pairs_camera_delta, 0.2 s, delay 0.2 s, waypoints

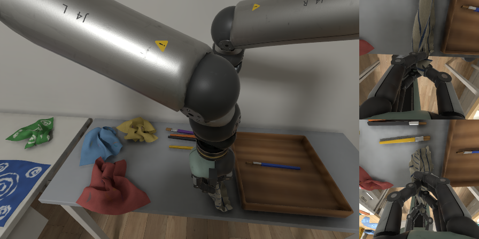R 99 37 535, -6 84 53, 99 10 -5, 0, tips 0 -4 145, 23 -2 144, 0 10 149, -23 -4 145. L 77 152 437, 10 67 73, 99 -1 -13, 0, tips 0 4 144, 23 6 143, 0 -11 150, -23 5 144. Base. Camera 551, 0 -76 -65

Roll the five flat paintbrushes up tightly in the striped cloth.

R: position x=-35 y=+21 z=+21 rotation rx=-0.2 ry=-1.3 rz=+2.3 thumb thumb_x=+0 thumb_y=+12 thumb_z=-6 index index_x=+0 index_y=+0 index_z=+1 middle middle_x=+0 middle_y=-15 middle_z=-5 ring ring_x=+0 ring_y=-2 ring_z=-1 | L: position x=-36 y=+22 z=+18 rotation rx=-0.3 ry=+0.0 rz=+0.0 thumb thumb_x=+0 thumb_y=-11 thumb_z=-6 index index_x=+0 index_y=+0 index_z=+0 middle middle_x=+0 middle_y=+16 middle_z=-7 ring ring_x=+0 ring_y=+0 ring_z=+0 | base forward=+0 left=+0 turn_left=+0.0
